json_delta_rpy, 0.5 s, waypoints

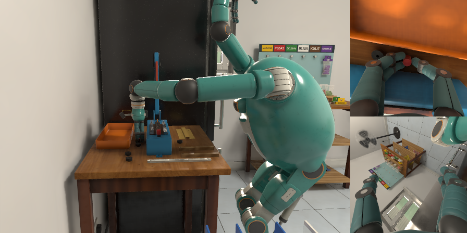R 120 -243 624, -49 -50 -71, 70 26 -66, 126, tips 0 -75 146, 12 74 147, -12 74 147. L 625 90 15, -1 0 -100, 28 -96 0, 12, tips 0 15 143, 12 -15 144, -12 -15 144. Base. Camera 386 1253 381, 6 -97 -21, -100 -7 1

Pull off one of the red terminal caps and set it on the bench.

{"right": {"position": {"x": -0.2, "y": -0.1, "z": 0.0}, "thumb": {"thumb_x": 0.0, "thumb_y": 0.1, "thumb_z": 0.0}}, "left": {"position": {"x": -0.1, "y": -0.5, "z": 15.8}, "grip": 0.25, "thumb": {"thumb_x": 0.0, "thumb_y": 10.8, "thumb_z": 3.5}, "index": {"index_x": 0.0, "index_y": -7.9, "index_z": 2.2}, "middle": {"middle_x": 0.0, "middle_y": -6.7, "middle_z": 2.3}}}
